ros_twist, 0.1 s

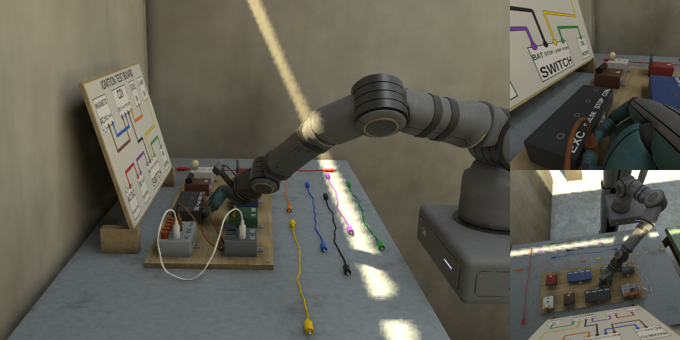R 632 -221 34, 72 -1 -70, -1 -100 1, 3, tips 14 27 90, 15 48 92, 6 38 53. Base. Camera 500 1036 470, 1 -97 -26, -100 -1 1

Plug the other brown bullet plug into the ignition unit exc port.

twist: {linear: {x: -0.017, y: 0.000, z: 0.009}, angular: {x: 0.00, y: 0.00, z: 0.00}}
gripper: {position: 0.000}
thumb: {thumb_x: 0.000, thumb_y: 0.000, thumb_z: 0.000}
index: {index_x: 0.000, index_y: 0.000, index_z: 0.000}
middle: {middle_x: 0.000, middle_y: 0.000, middle_z: 0.000}
cmd_vel: {linear: {x: 0.000, y: 0.000}, angular: {z: 0.00}}
